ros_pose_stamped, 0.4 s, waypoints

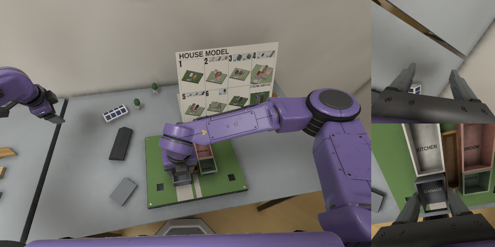R 324 11 880, 0 0 -100, 14 -99 0, 59. L 545 482 932, 31 16 -94, 81 46 35, 76. Base. Head -1 55. Camera 123 -2 1438, 57 -1 -82, -3 -100 0
right_pose: {position: {x: 0.3241, y: 0.0108, z: 0.8798}, orientation: {x: 0.997, y: 0.073, z: -0.001, w: 0.001}}
right_gripper: {position: 0.0593}
left_pose: {position: {x: 0.5448, y: 0.4822, z: 0.9324}, orientation: {x: 0.495, y: 0.850, z: 0.150, w: 0.096}}
left_gripper: {position: 0.0762}
base: {forward: 0.0000, left: 0.0000, turn_left: 0.000}
head: {pan: -0.025, tilt: 0.959}

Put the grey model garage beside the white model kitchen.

right_pose: {position: {x: 0.3253, y: 0.0105, z: 0.8739}, orientation: {x: 0.997, y: 0.072, z: -0.001, w: 0.000}}
right_gripper: {position: 0.0494}
left_pose: {position: {x: 0.5444, y: 0.4826, z: 0.9327}, orientation: {x: 0.495, y: 0.850, z: 0.150, w: 0.096}}
